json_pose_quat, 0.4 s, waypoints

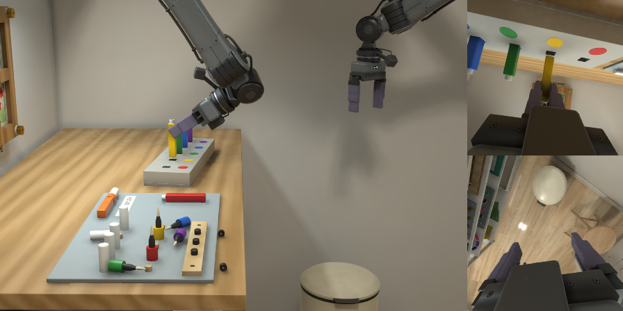R 80 -249 139, 0 0 -100, -17 -99 0, 94. L 334 234 111, 70 45 -55, -54 84 0, 16. Base. Camera -761 1309 437, 63 -74 -25, -76 -65 0
{"right": {"position": [0.080, -0.249, 0.139], "rotation": [0.002, -0.996, 0.086, -0.001], "gripper": 0.094}, "left": {"position": [0.334, 0.234, 0.111], "rotation": [0.454, -0.250, 0.845, 0.134], "gripper": 0.016}, "base": [0.000, 0.000, 0.000]}

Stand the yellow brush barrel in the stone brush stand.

{"right": {"position": [0.080, -0.250, 0.139]}, "left": {"position": [0.334, 0.233, 0.105], "rotation": [0.458, -0.245, 0.844, 0.135], "gripper": 0.011}}
